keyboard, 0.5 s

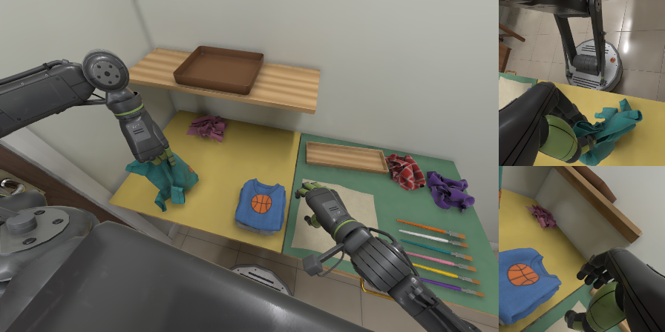R 151 486 207, -10 93 36, -26 -37 89, 48, tips 15 15 124, 21 78 126, 4 78 125, -13 79 122, -28 81 110. L -261 399 311, -18 93 32, -46 -37 81, 2, tips 17 -29 124, 19 -46 124, 4 -46 125, -13 -47 122, -28 -90 109. Base. Head 20 55. Camera 679, 0 82 58, 100 0 0

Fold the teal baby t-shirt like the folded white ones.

R> x1 L> d1 f3 w3 x2
